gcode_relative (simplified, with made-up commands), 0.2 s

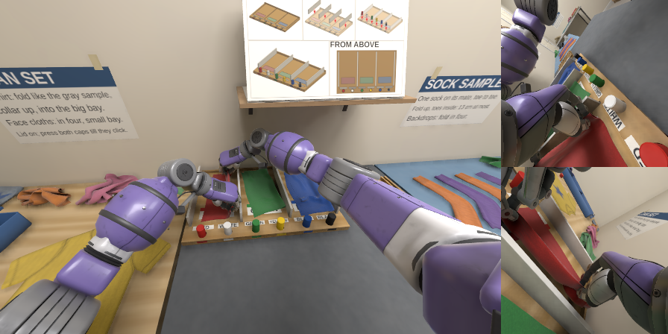R 707 -218 68, 43 -2 -90, 32 94 13, 0, tips 20 44 122, 23 58 123, 5 45 124, -10 44 55. L 540 -148 56, 28 -12 -95, 37 93 -1, 0, tips 17 -49 121, 23 -63 124, 6 -56 124, -11 -44 55. Base. Head -28 36. Camera 174 -41 496, 71 -38 -59, -47 -88 0

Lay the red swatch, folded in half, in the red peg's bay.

T1 G91 G1 X1.7 Y3.3 Z-5.0 A-0.9 B0.5 C-0.5 S0.0
T2 G91 G1 X0.9 Y1.6 Z-2.0
